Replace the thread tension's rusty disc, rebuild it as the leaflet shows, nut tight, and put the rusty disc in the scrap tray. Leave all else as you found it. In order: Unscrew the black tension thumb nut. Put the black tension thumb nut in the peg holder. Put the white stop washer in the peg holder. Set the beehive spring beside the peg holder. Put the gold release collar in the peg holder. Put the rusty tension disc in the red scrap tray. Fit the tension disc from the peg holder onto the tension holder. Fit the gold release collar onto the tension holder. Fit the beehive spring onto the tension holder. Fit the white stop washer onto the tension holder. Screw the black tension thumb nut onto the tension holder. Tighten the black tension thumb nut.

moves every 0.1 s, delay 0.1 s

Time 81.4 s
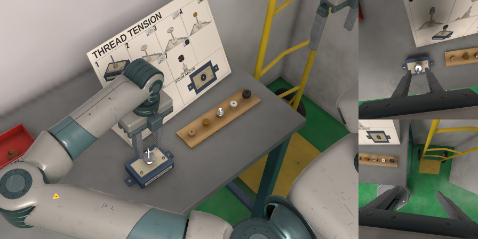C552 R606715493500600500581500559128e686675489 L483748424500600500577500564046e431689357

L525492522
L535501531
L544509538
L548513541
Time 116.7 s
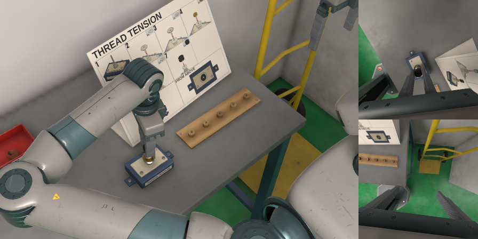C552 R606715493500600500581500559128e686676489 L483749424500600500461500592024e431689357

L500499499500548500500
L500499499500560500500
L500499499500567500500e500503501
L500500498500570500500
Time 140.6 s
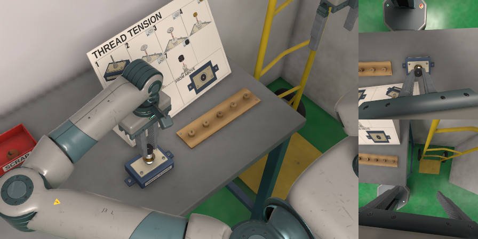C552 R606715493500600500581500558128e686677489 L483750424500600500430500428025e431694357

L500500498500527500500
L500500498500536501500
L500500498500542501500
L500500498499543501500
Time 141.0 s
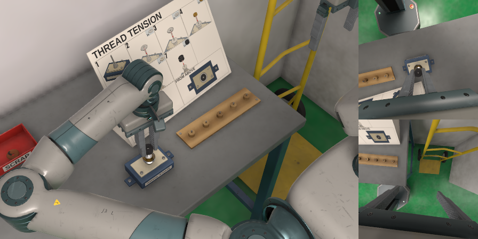C552 R606715493500600500581500559128e686677489 L483750424500600500412500453025e431694357

L500499498499538501500
L500499499500531500500
L500499499500519500500
L500499499500510500500
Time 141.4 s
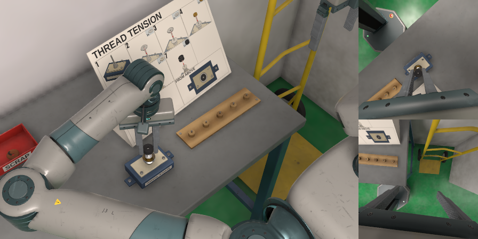C552 R606715493500600500581500559128e686677489 L483750424500600500401500489026e432695358

L500499499500504500500
hold
hold
hold
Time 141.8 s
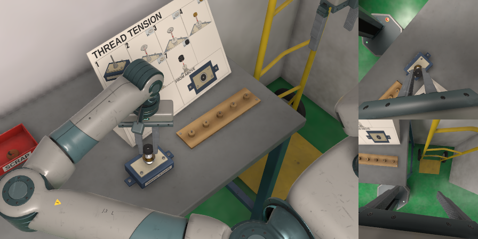C552 R606715493500600500581500559128e686677489 L483750424500600500400500498026e432695358

L500499499500501500534
hold
hold
hold
L500496499
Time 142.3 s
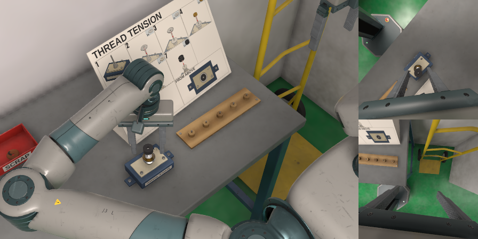C552 R606715493500600500581500559128e686677489 L483750424500600499400500498060e432695358

L500489499
L501478498
L503467497e500479501
L509459492
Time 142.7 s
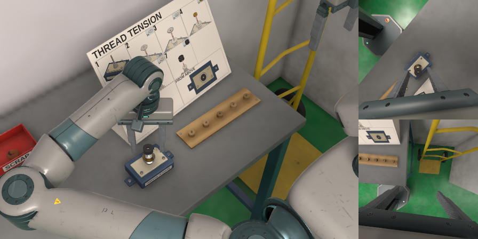C552 R606715493500600500581500559128e686677489 L483747424500600500400500498060e432693358

L517455486e502462501
L524458481500500500500e503459500
L526464479e504464501
L524473481e504476503
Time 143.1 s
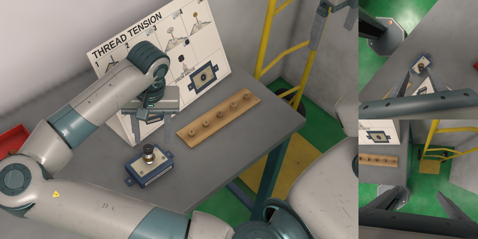C552 R606715493500600500581500559128e686677489 L488733420500600500400500498060e432682358

L518481485e503485503
L511488490
L506494494
hold
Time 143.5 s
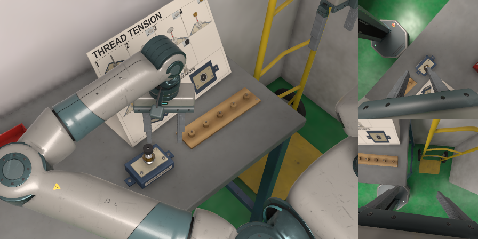C552 R606715493500600500581500559128e686677489 L495725415499600500400499498060e434674359

hold
hold
hold
hold
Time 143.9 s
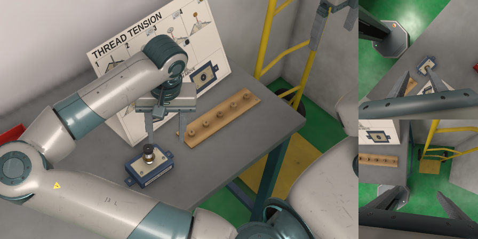C552 R606715493500600500581500559128e686677489 L495725415500600500400500498060e434674359

hold
hold
hold
hold
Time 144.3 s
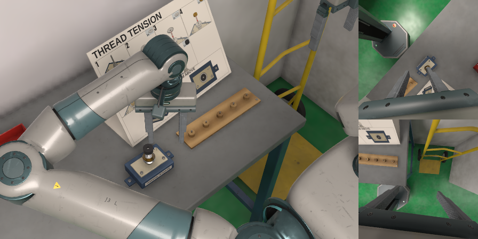C552 R606715493500600500581500559128e686677489 L495725415500600500400500498060e434674359

hold
hold
hold
hold
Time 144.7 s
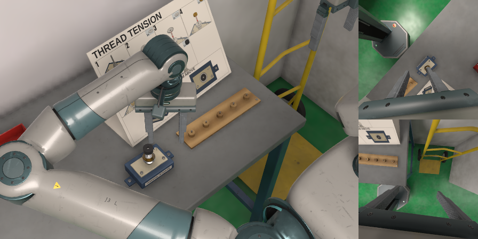C552 R606715493500600500581500559128e686677489 L495725415500600500400500498060e434674359

done
